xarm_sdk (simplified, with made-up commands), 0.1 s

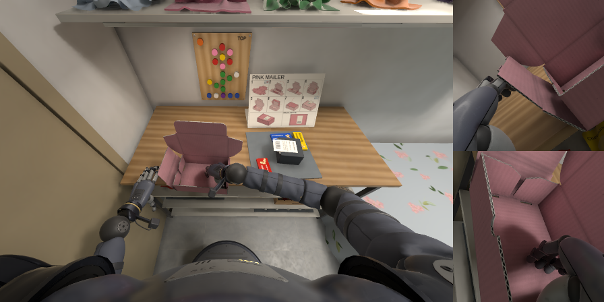R 441 53 797, 2 1 -100, 69 72 2, 81, tips 15 -1 125, 21 95 126, 4 95 125, -12 96 122, -28 97 106. L 391 292 834, 47 -5 -88, -88 9 -47, 96, tips 15 36 106, 21 -130 107, 4 -131 108, -12 -131 104, -31 -125 83. Base. Head 0 53. Camera 123 0 1449, 61 0 -79, 0 -100 0
right.set_servo_cartesian([441.3, 53.0, 796.8, 178.9, 0.2, 136.1])
right.set_gripper_position(717)
right.move_thumb(14.7, -0.6, 124.8)
right.move_index(20.9, 95.4, 125.6)
right.move_middle(3.8, 95.2, 124.7)
right.move_ring(-12.3, 95.5, 122.0)
right.move_little(-27.7, 96.8, 106.2)
left.set_servo_cartesian([390.8, 291.6, 834.3, -152.1, -0.1, -96.1])
left.set_gripper_position(850)
left.move_thumb(15.4, 36.5, 106.3)
left.move_index(20.7, -130.2, 106.5)
left.move_middle(3.9, -130.8, 107.9)
left.move_ring(-12.4, -131.0, 104.4)
left.move_little(-30.7, -124.9, 83.5)
base.move(0.0, 0.0, 0.0)
head.move(0.0, 52.7)

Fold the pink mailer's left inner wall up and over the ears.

right.set_servo_cartesian([440.5, 50.8, 791.0, 179.1, 0.1, 136.0])
right.set_gripper_position(719)
right.move_thumb(15.0, -0.8, 124.8)
right.move_index(20.9, 95.5, 125.6)
right.move_middle(3.8, 94.7, 125.0)
right.move_ring(-12.3, 95.2, 121.9)
right.move_little(-27.8, 97.0, 106.1)
left.set_servo_cartesian([391.2, 291.5, 833.7, -152.3, 0.1, -96.1])
left.move_thumb(15.3, 36.5, 106.3)
left.move_index(21.1, -129.4, 106.4)
left.move_middle(3.9, -130.1, 107.7)
left.move_ring(-12.3, -131.2, 104.1)
left.move_little(-30.8, -125.4, 82.9)
base.move(-0.1, 0.0, 0.0)
